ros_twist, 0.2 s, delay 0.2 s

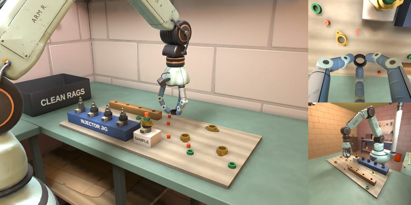R 496 34 97, 0 0 -100, 16 99 0, 27, tips 0 -21 146, 20 11 146, -18 10 146. Base. Camera -40 -561 398, 57 76 -33, 79 -61 -2

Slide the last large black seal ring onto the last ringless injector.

twist: {linear: {x: -0.130, y: 0.189, z: 0.030}, angular: {x: -0.01, y: -0.01, z: 0.00}}
gripper: {position: 0.025}
thumb: {thumb_x: 0.000, thumb_y: 0.000, thumb_z: 0.000}
index: {index_x: 0.000, index_y: 0.000, index_z: 0.000}
middle: {middle_x: 0.000, middle_y: 0.000, middle_z: 0.000}
cmd_vel: {linear: {x: 0.000, y: 0.000}, angular: {z: 0.00}}
